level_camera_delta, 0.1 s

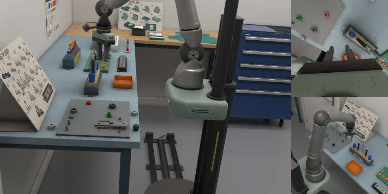R -165 416 1486, 0 100 0, -68 0 74, 38. Base. Camera 598, 3 37 93, 100 -7 0

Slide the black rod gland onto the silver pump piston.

R521528455500500500502 B500500500
